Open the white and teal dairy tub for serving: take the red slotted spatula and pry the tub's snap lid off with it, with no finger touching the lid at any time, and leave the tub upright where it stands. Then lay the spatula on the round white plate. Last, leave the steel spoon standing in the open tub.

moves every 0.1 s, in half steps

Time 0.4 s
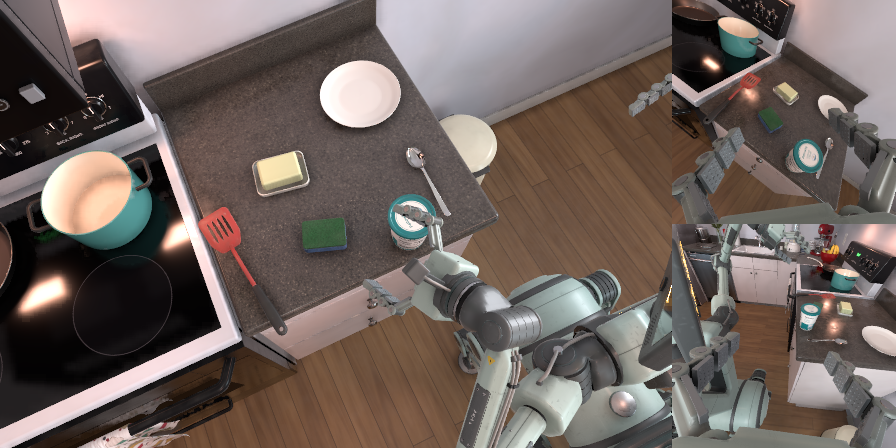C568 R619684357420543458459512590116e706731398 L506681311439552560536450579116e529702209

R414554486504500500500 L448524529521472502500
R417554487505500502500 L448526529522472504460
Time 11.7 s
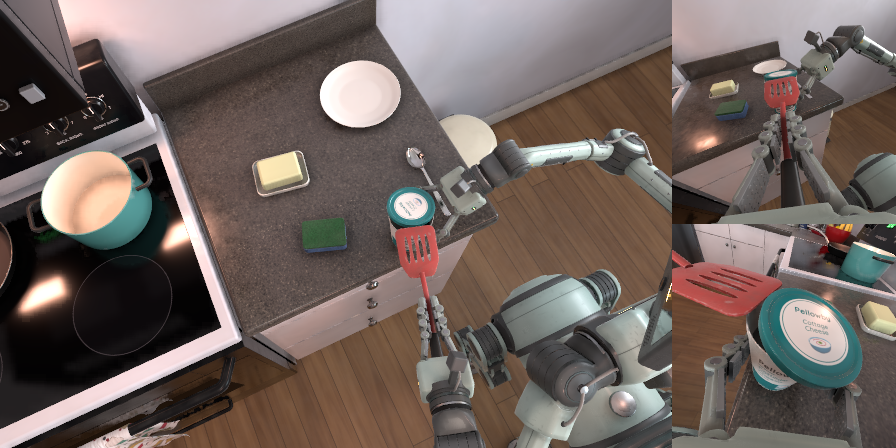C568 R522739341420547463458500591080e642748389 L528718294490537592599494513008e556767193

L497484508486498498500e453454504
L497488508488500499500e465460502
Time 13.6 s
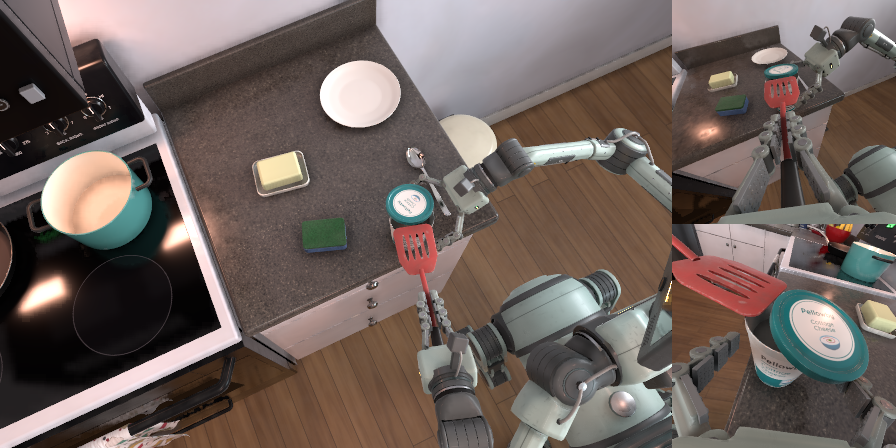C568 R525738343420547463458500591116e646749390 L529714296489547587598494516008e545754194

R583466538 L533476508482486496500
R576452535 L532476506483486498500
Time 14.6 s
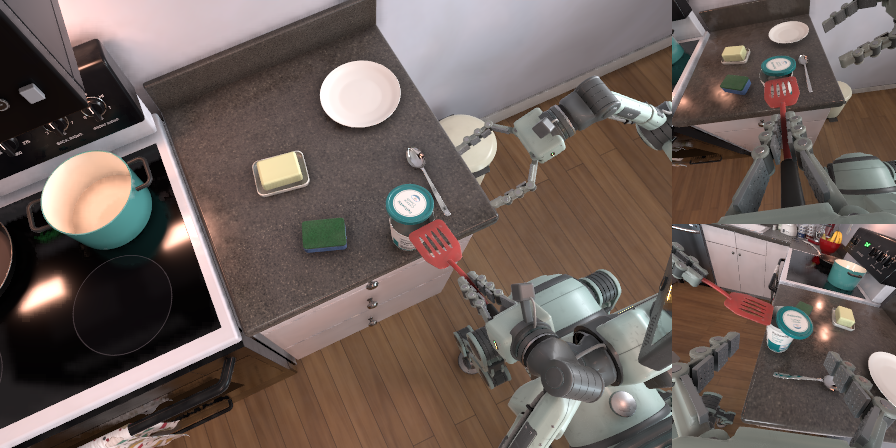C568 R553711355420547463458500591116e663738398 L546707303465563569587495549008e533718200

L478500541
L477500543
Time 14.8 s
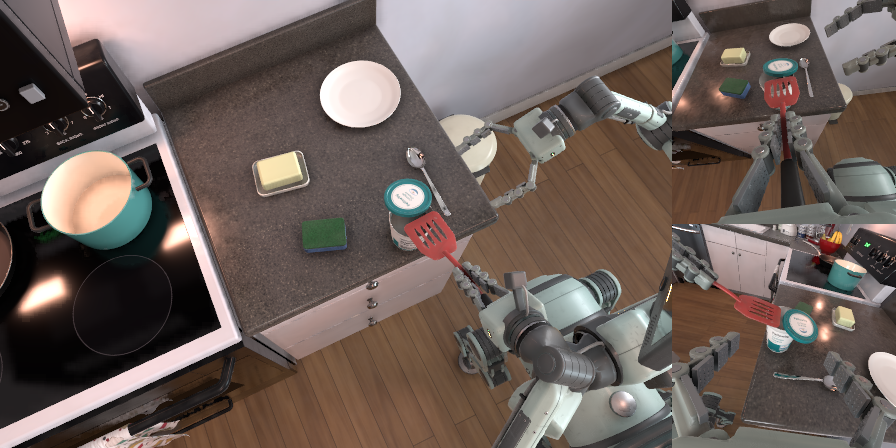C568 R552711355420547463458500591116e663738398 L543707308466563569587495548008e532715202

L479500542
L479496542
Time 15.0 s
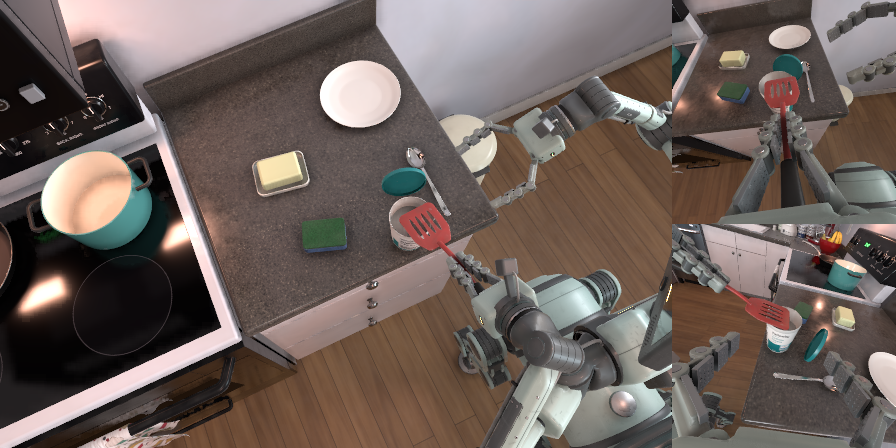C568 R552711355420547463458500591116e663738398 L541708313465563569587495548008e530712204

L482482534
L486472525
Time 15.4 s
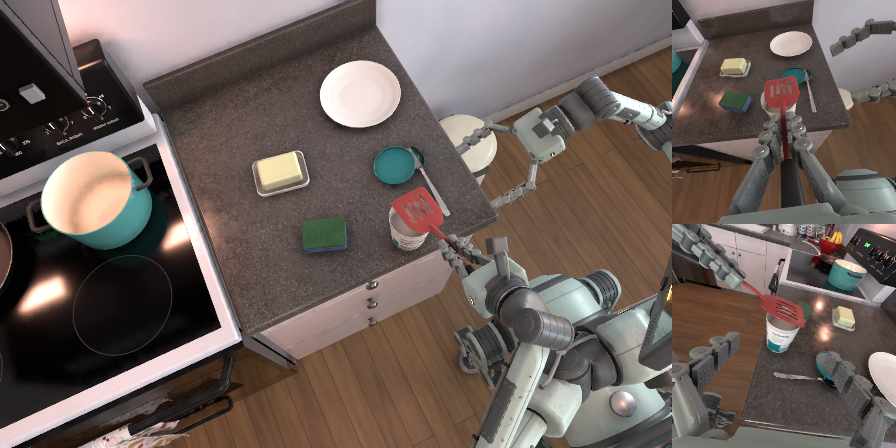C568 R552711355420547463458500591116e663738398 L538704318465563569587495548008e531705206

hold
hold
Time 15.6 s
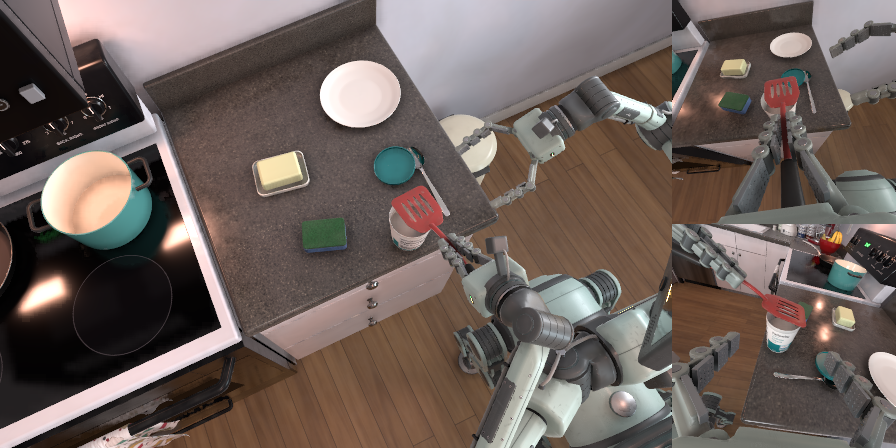C568 R552711355420547463458500591116e663738398 L538704319465563570587495548008e531705206

hold
R496506500510490502460 L486482516500502500500
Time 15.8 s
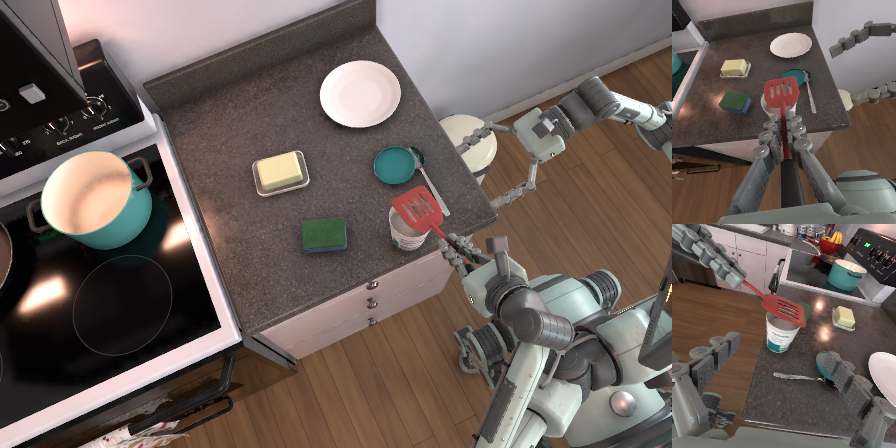C568 R552711355420547462457499590116e663738398 L538703319465563570588495548008e531705206

R494512501521480502460 L469466536503504501500
R492516502527476500460 L456472554504506500500
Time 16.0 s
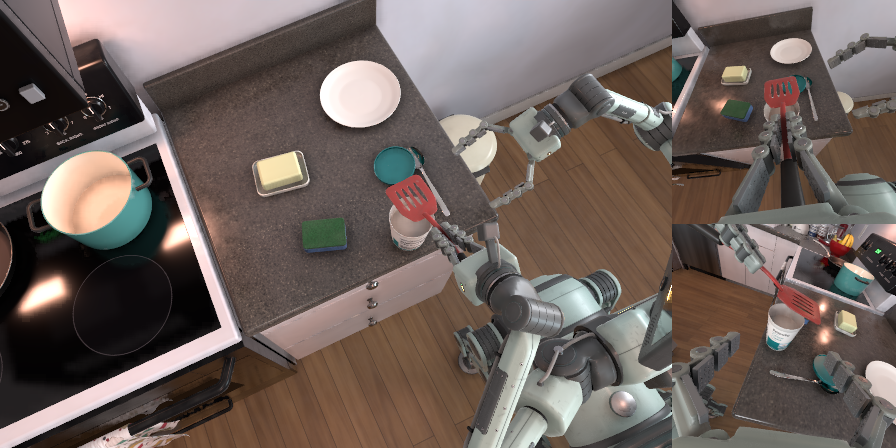C568 R552712355423549460451492587116e661737398 L535700323466563570588495547008e530701208

R491514500527476500500 L446486566505506502500
R492516502526476498460 L440498576508508503500
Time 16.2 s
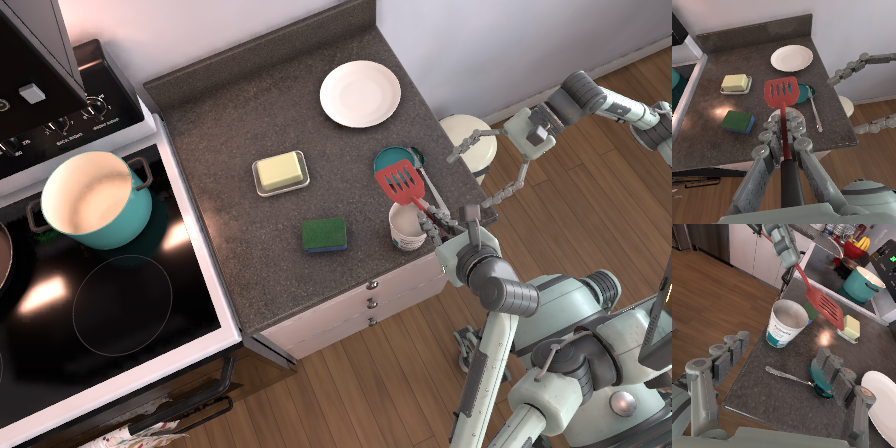C568 R550715356428555458441482579090e659736397 L527698332468561573590494544008e528698212

R493516504526476498460 L439506583509508504500
R490516503528476497462 L441510587509508504500
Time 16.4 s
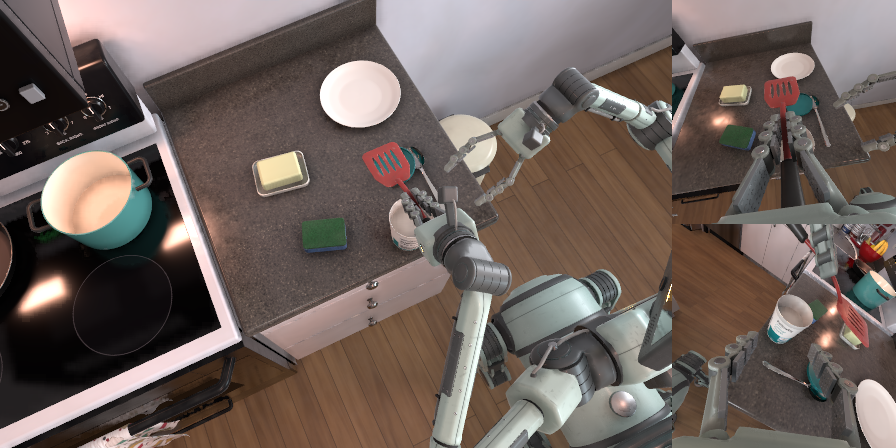C568 R550716356432560457433475570076e656734396 L520699341470559575591494541008e525697217

R492516502528478497500 L445510589510510502500
R493516504528478497500 L447514590510510502500
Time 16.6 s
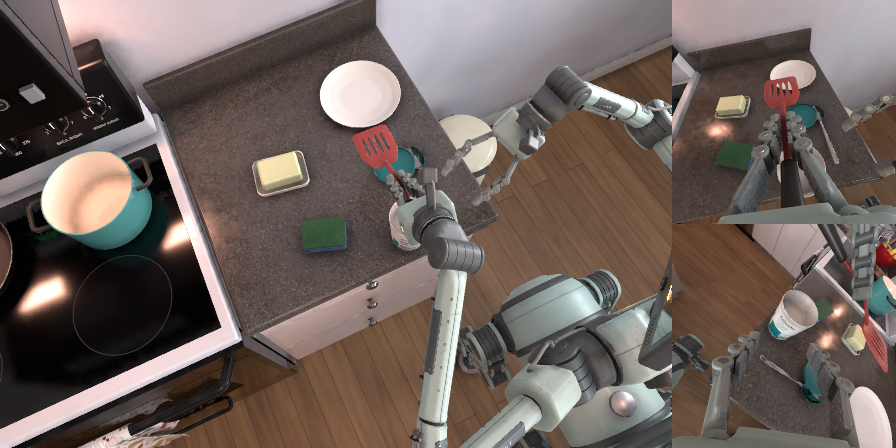C568 R549718356437565458427468561067e654732395 L514700352473556578593493537008e522694222

R491516505527478495500 L450516591511508503500
R491516505527478495500 L455520593511508503500
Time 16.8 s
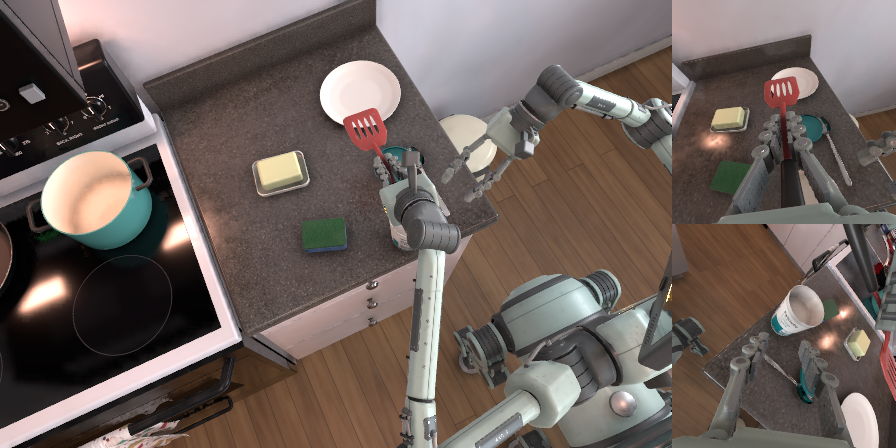C568 R548720357442571460422464551045e651729394 L509703362474554580594493534008e520691228

R494518505527478495500 L458522594508510503500
R494518505528478493500 L463524593508510503500
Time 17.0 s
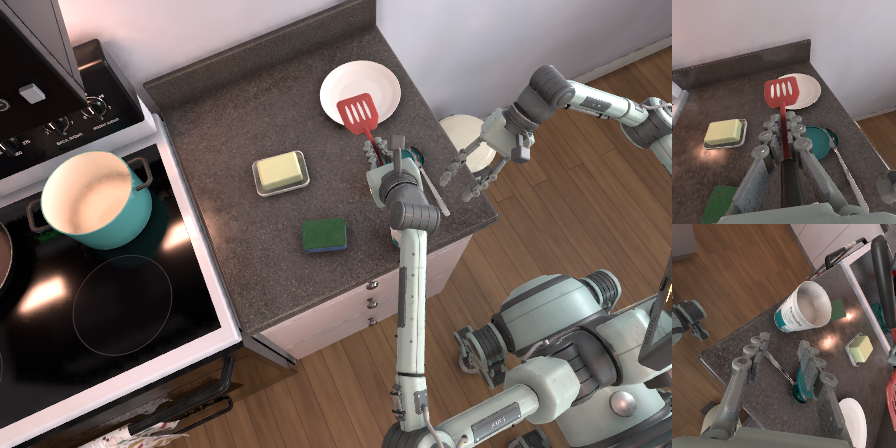C568 R547722358447576463417461540045e648726393 L504705372477552582595493530008e518688236

R492516506528480493500 L468526595510510502500
R492516506527480491500 L472530595511510503500
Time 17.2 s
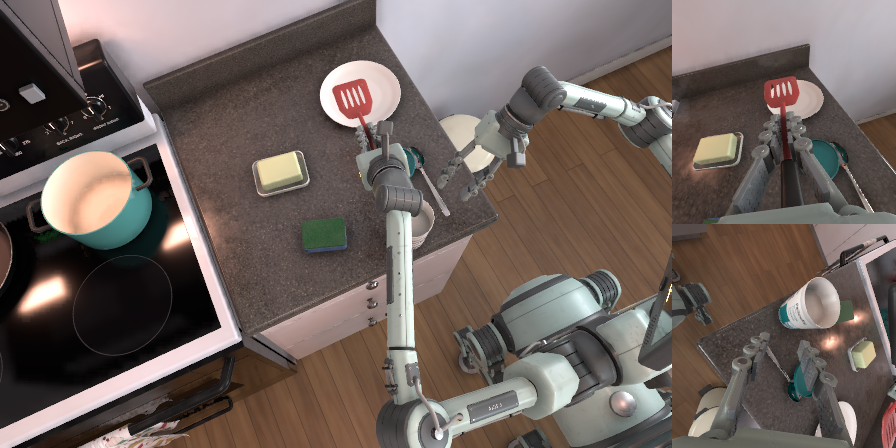C568 R546724358452581467413460529045e646723391 L500709383480549585596493527008e517685244

R492516506527478491500 L476532598511510503500
R492516506527478491500 L481534598510508502500
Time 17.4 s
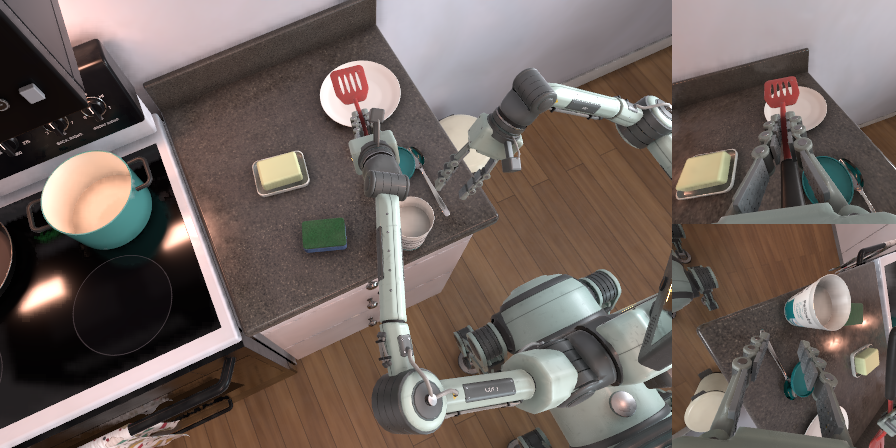C568 R545726359458586472409461516045e642719389 L498713394483546587597493523008e515684253

R492516506526478489500 L486536595510508502500
R492514506526478489500 L490538595508510503500
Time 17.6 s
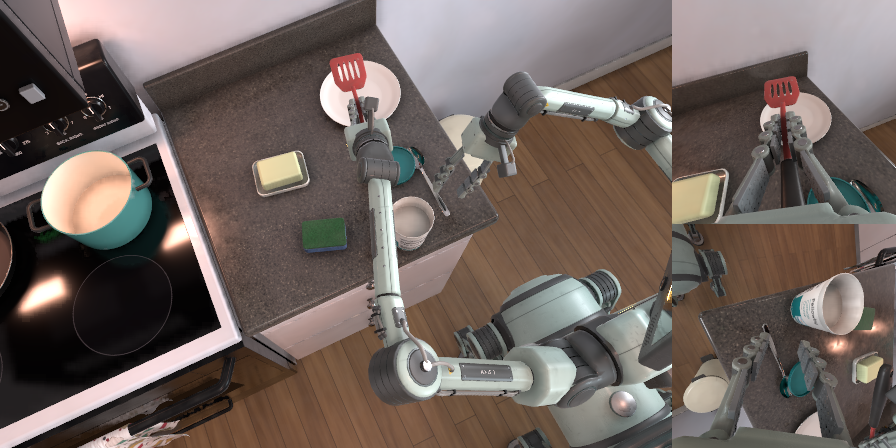C568 R544728360464590477407464505045e639716387 L496717405485543589598493519008e514684263

R492512506526480489500 L493542596508510503500
R493514508525480487500 L498544593510508502500
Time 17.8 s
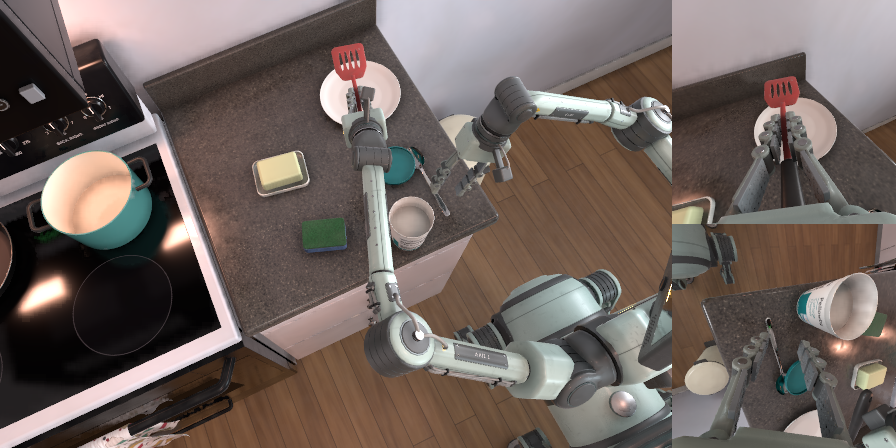C568 R543729360470594483405469494045e636713384 L496722416488541590599494516008e513686274

R493512508524478485500e473466469 L501546589510508502500
R492510506524478485500e478454466 L503548575508508503500
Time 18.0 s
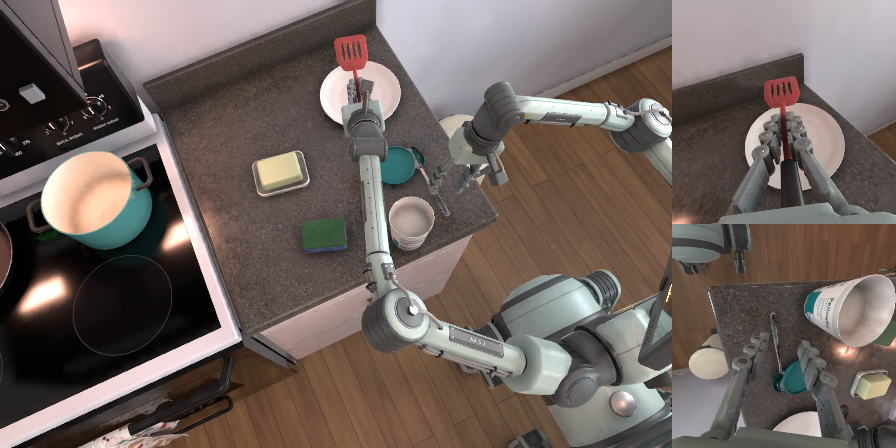C568 R543730361475596488405473485045e633709381 L496726423490539592599494513008e512691283

R492510506524478485500e477454464 L503552559505506502500
R493508508521478485500e478456462 L504550538
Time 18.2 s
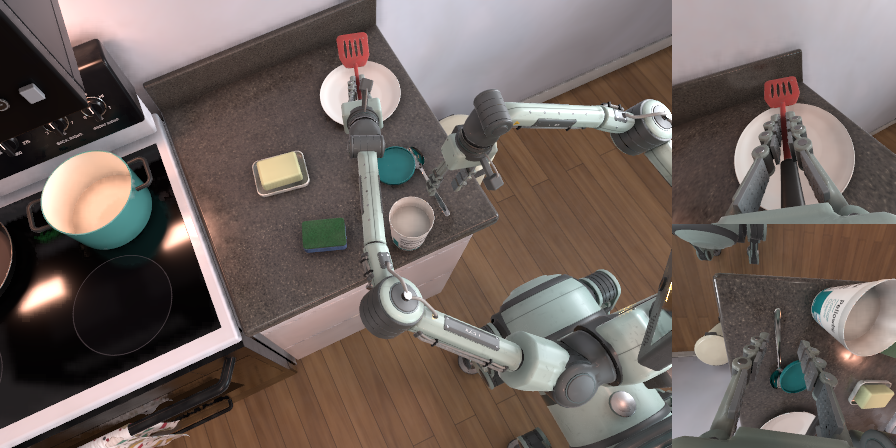C568 R542732362483599497405483473045e631704377 L496734431492537593599494510008e511696290

R493506508521478485500e476460458 L503546523503502501500
R493504508520480485500e479466459 L501536511
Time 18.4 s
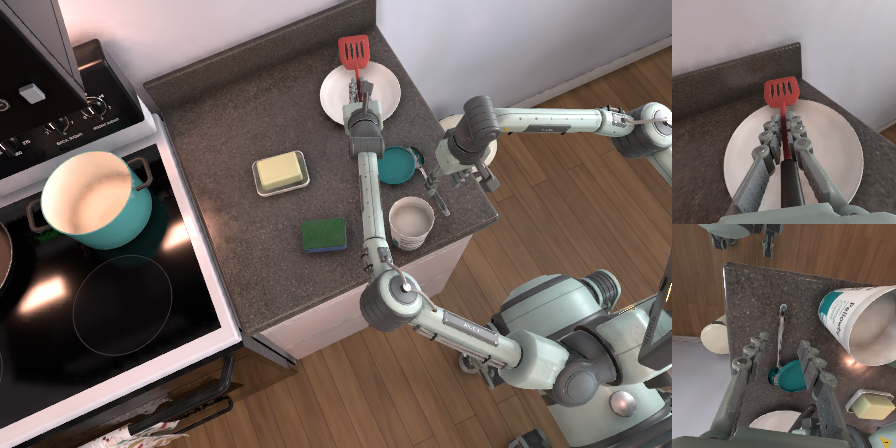C568 R541732363489599503407491464045e628700372 L496739433493536593599494510008e510698293

R494504505516482487500e481470463 L501524502
R497502504512486492500e486476473 L502514499
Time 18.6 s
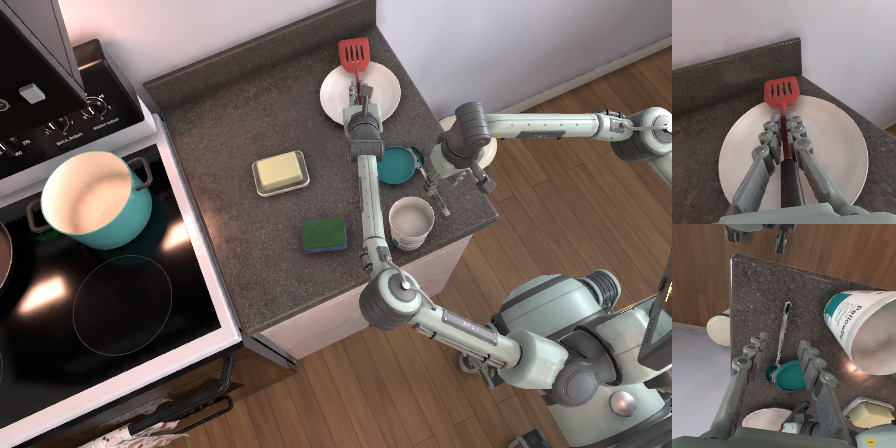C568 R540733364494599508410498457045e626696368 L496741433493536593599494510008e510699294

R498500501506492495500 L503508501
hold
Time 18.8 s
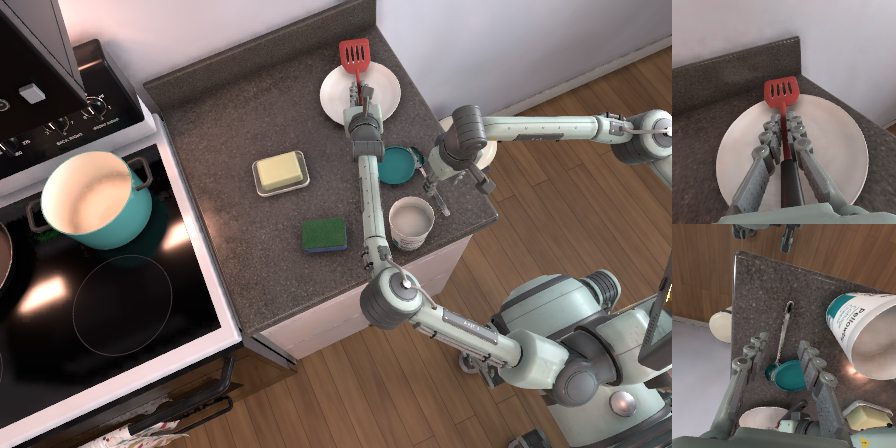C568 R540733364495599510411500455045e625695366 L497742433493536593599494510008e511699294

hold
R500500500
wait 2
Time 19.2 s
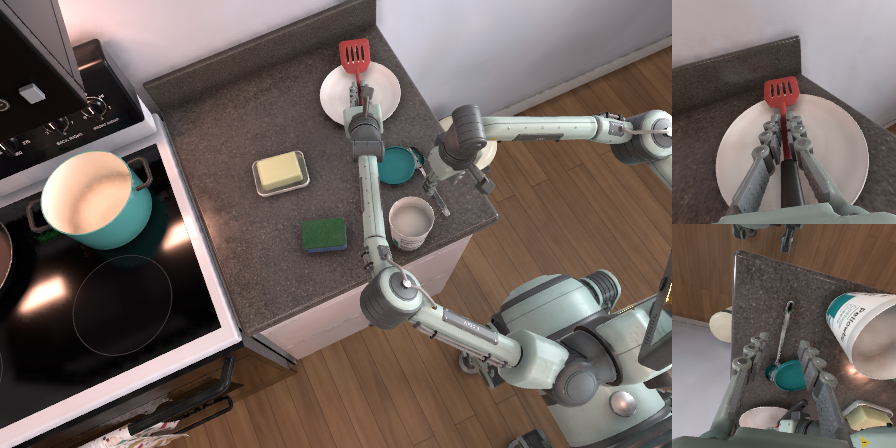C568 R540733364495599510411500455045e625695365 L497742433493536593599494510008e511699294

L499500498500500500537
hold
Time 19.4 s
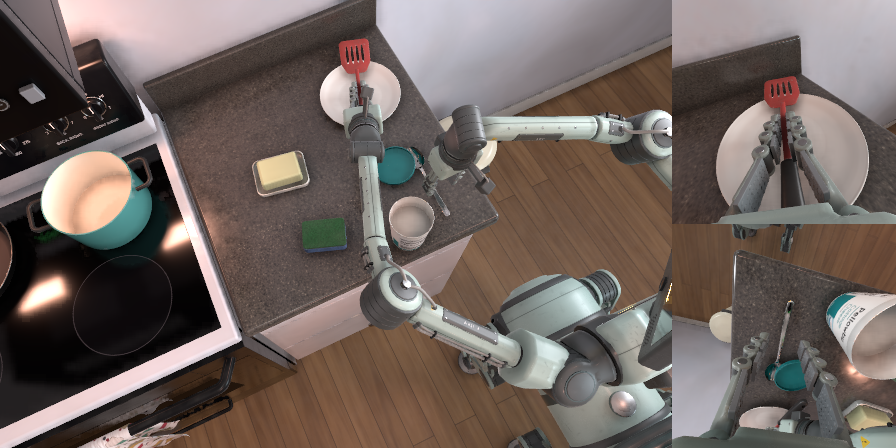C568 R540733364495599510410500455045e625695365 L496742433493536593599494510008e511699294

L500500500
hold
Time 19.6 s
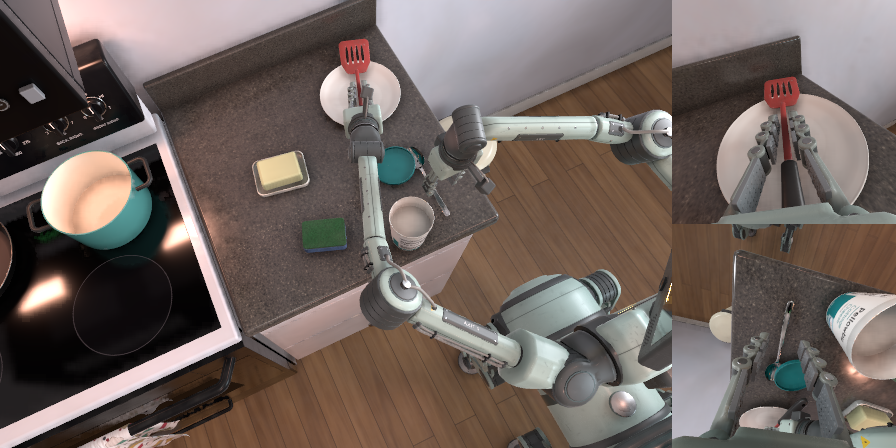C568 R540733364495599510410500455045e625695366 L496742433493536593599494510021e511699294

hold
hold
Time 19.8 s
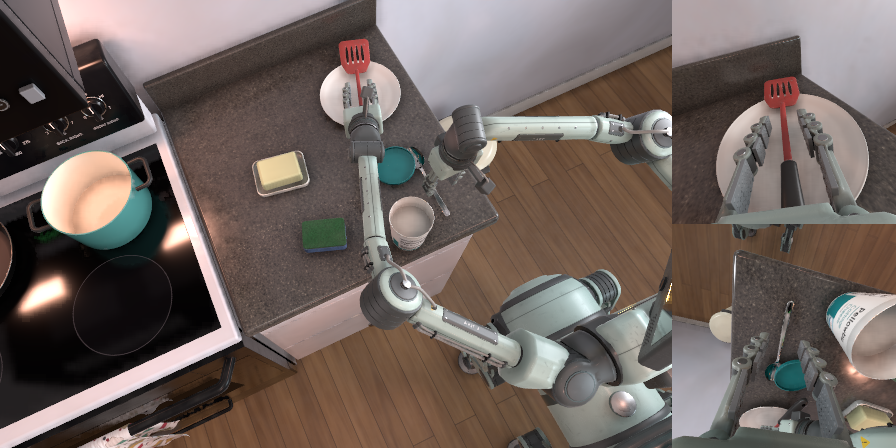C568 R540733364495599510410500455045e625695366 L496742433493536593599494510045e511699294

hold
hold
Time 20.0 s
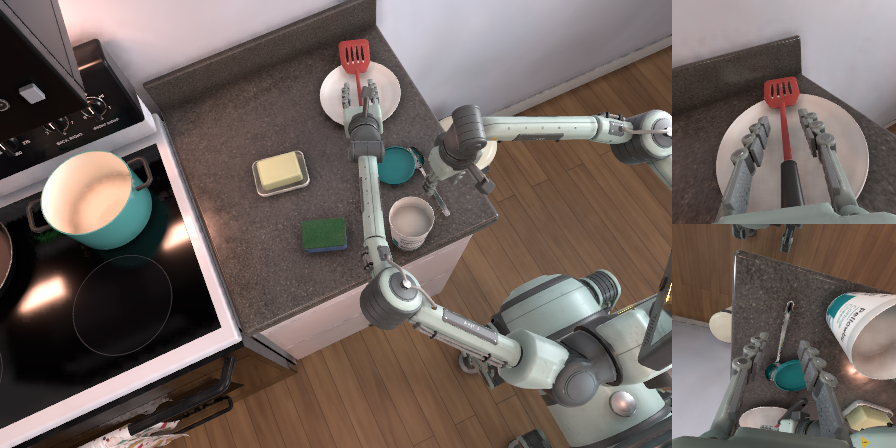C568 R540733364495599510410500455045e625695366 L496742433493536593599494510045e511699294

R500518500 L502484495
R500550500 L502456486
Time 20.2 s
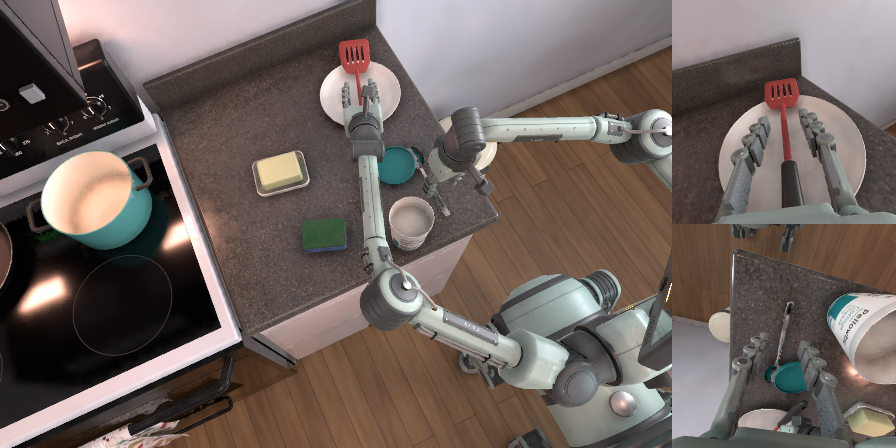C568 R540736364495599510411500455045e625696366 L497739432493536593599494510045e511698293

R502564499 L502434477
R501556502 L503428471
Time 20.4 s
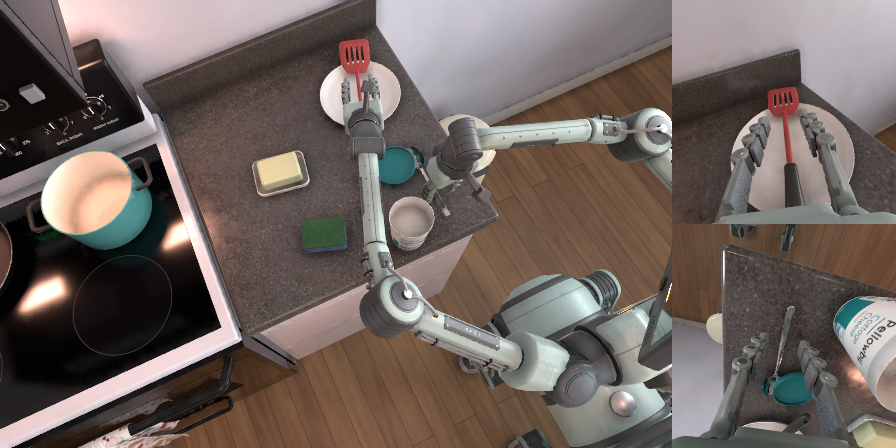C568 R540742364495599510411500455045e626699369 L497733430493536593599494510045e511696290

R499536503 L502424465
R498516501 L504422460e498484452
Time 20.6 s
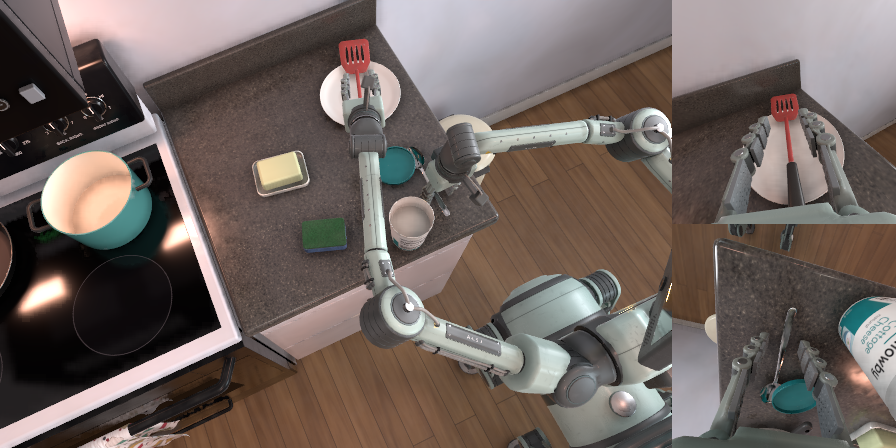C568 R540746364495599510410500455045e626701371 L497723425493536593599495510045e511693285

L503438467e497492463
L503472485
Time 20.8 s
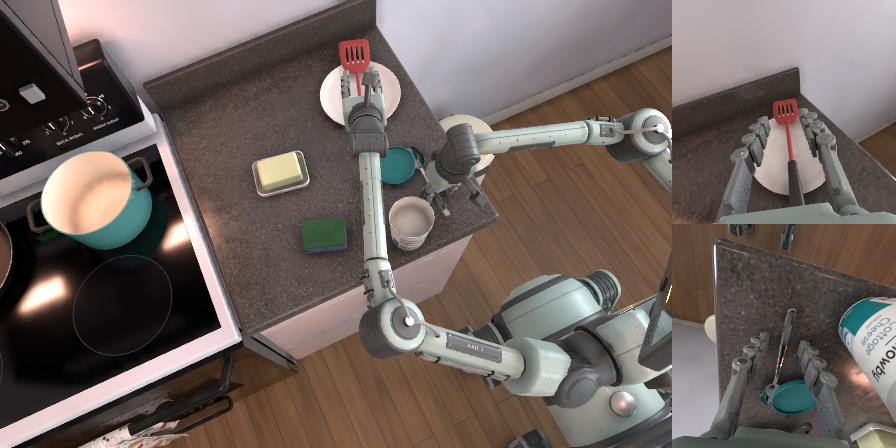C568 R540746364495599510410500455045e626701371 L498716422493536593599494510045e510692281

hold
hold
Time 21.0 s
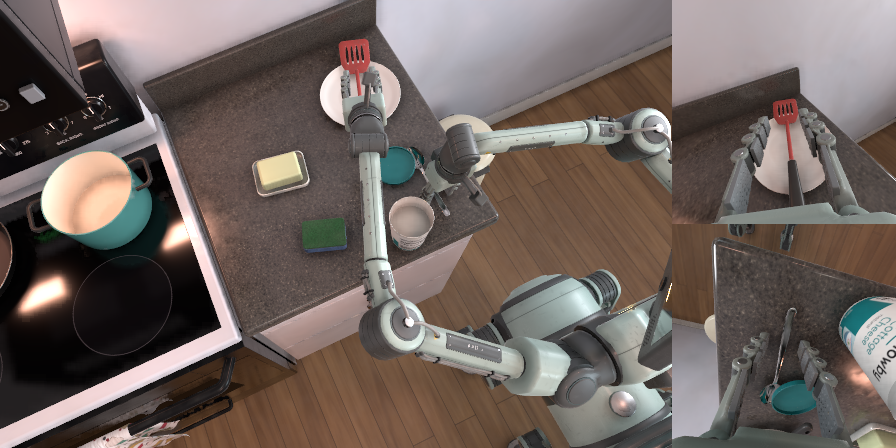C568 R540747364495599510410500455045e626701371 L498717422493536593599494510045e510692280

hold
R500500500500498500460
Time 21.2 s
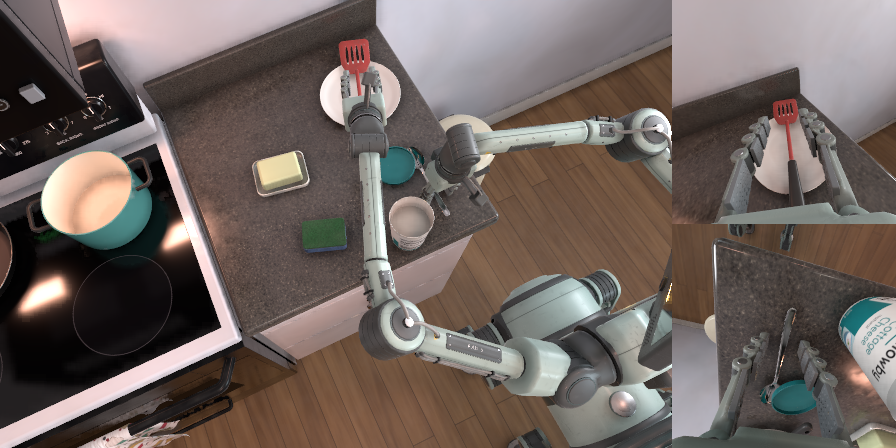C568 R540746364495599510411500455045e626701371 L498717422493536593599494510045e510692280

R500500500500498500460
R500500500500500500460
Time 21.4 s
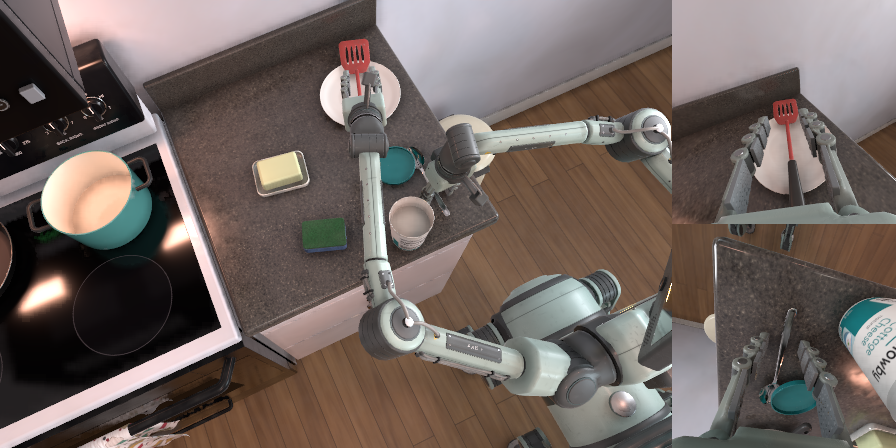C568 R540747364495599510411500455045e626701371 L498717422493536593599494510045e510692280

hold
R501500502500500500460
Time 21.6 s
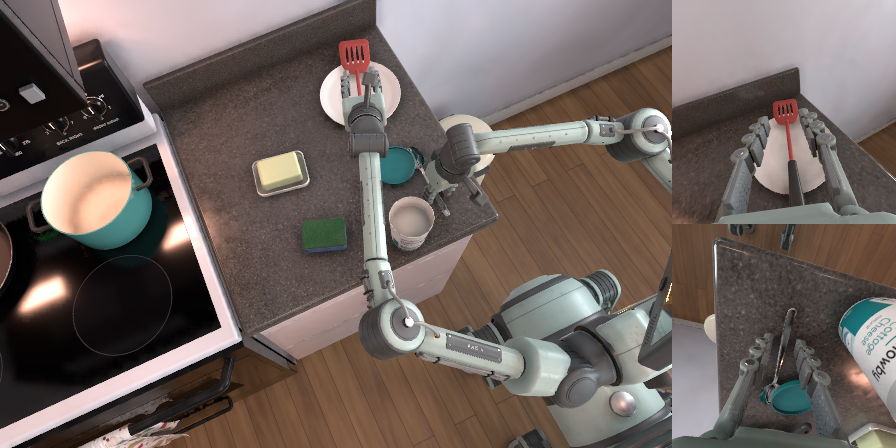C568 R540746364495599510411500455033e626701371 L498717422493536593599494510045e510692280

R500500500500500500467
R500500500
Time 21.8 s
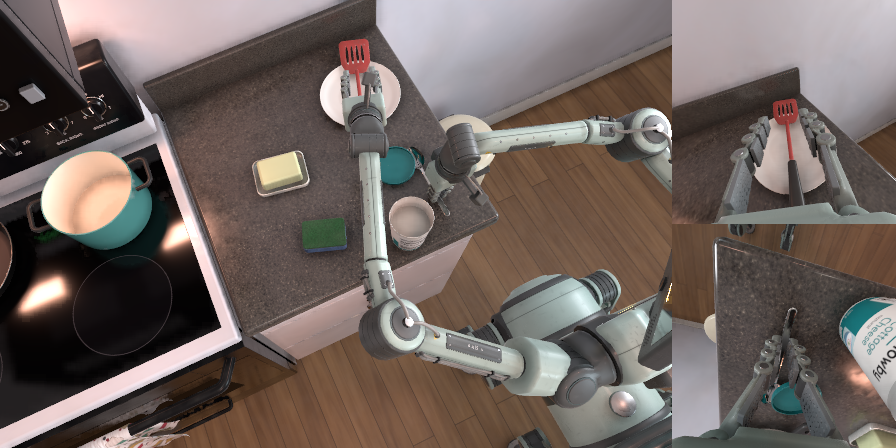C568 R540746364495599510411500455010e626701371 L498717422493536593599494510045e510692280

hold
hold
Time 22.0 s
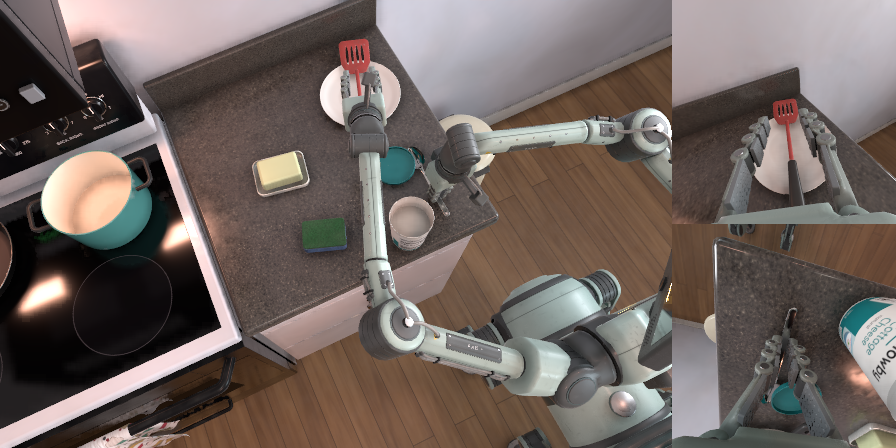C568 R540746364495599510411500455009e626701371 L498717422493536593599494510045e510692280

hold
R508498503
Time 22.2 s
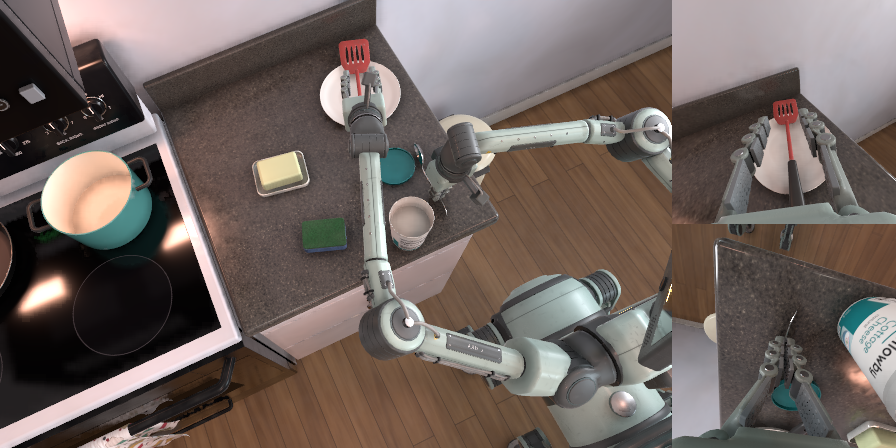C568 R540746364495599510411500455001e626701371 L498717422493536593599494510045e510692280

R525500510
R531486513
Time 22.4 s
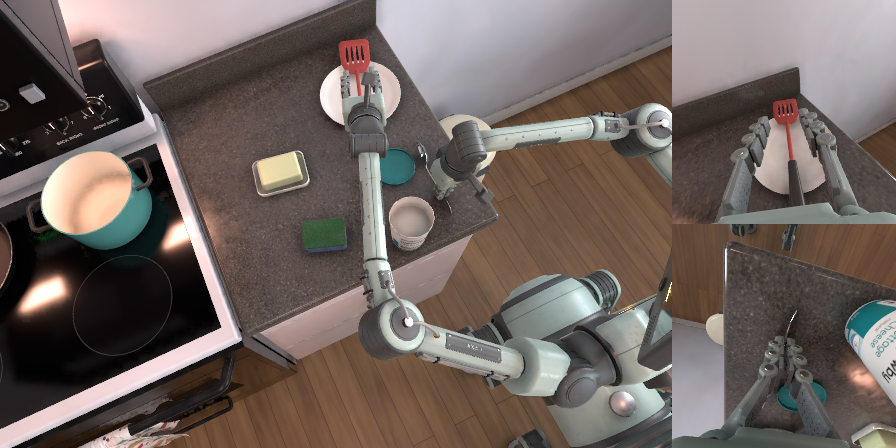C568 R543746366495599510411500455002e628701373 L498717422493536593599494510045e510692280

R530468509
R523448502496504500500
